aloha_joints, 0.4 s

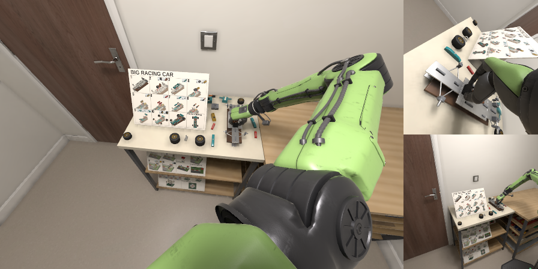R joints -51 100 84 21 57, 420 -517 70, 18 -20 -96, 73 69 -1, 13, tips 15 26 124, 15 63 125, 7 45 63, -10 42 56. Torso joints 714. Base. Head -38 52. Camera 109 -46 662, 48 -38 -79, -61 -79 0
[-0.882, 1.745, 1.468, 0.368, 0.989, 0.13, 0.015, 0.026, 0.124, 0.015, 0.063, 0.125, 0.007, 0.045, 0.063, -0.010, 0.042, 0.056, 0.714, 0.000, 0.000, 0.000, -0.662, 0.909]

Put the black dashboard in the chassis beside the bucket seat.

[-0.883, 1.745, 1.468, 0.370, 0.989, 0.18, 0.015, 0.023, 0.124, 0.015, 0.066, 0.126, 0.007, 0.045, 0.063, -0.010, 0.042, 0.057, 0.714, 0.000, 0.000, 0.000, -0.662, 0.909]
